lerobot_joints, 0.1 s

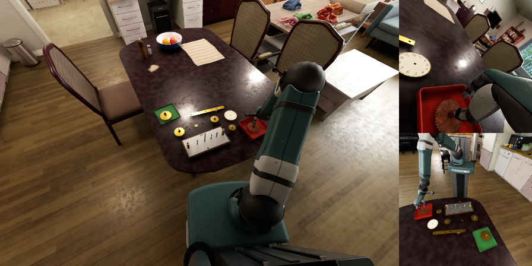R joints 25 50 108 -16 0, 583 -233 82, 3 -1 -100, 90 -43 3, 16, tips 16 25 124, 15 68 126, 6 43 73. Torso joints 675. Base. Camera 9 167 863, 54 -4 -84, -8 -100 0
{"j1.pos": 25.5, "j2.pos": 49.6, "j3.pos": 107.9, "j4.pos": -16.2, "j5.pos": 0.0, "grip.pos": 17, "thumb_x.pos": 15.6, "thumb_y.pos": 24.8, "thumb_z.pos": 124.4, "index_x.pos": 15.4, "index_y.pos": 68.5, "index_z.pos": 125.7, "middle_x.pos": 6.4, "middle_y.pos": 43.0, "middle_z.pos": 73.3, "t1.pos": 675.2, "forward.pos": 0.0, "left.pos": 0.0, "turn_left.pos": 0.0}

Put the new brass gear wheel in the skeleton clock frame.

{"j1.pos": 21.6, "j2.pos": 49.4, "j3.pos": 105.5, "j4.pos": -13.6, "j5.pos": -0.1, "grip.pos": 16, "thumb_x.pos": 15.5, "thumb_y.pos": 24.9, "thumb_z.pos": 124.4, "index_x.pos": 15.3, "index_y.pos": 68.1, "index_z.pos": 125.7, "middle_x.pos": 6.4, "middle_y.pos": 42.5, "middle_z.pos": 73.0, "t1.pos": 675.2, "forward.pos": 0.0, "left.pos": 0.0, "turn_left.pos": 0.0}
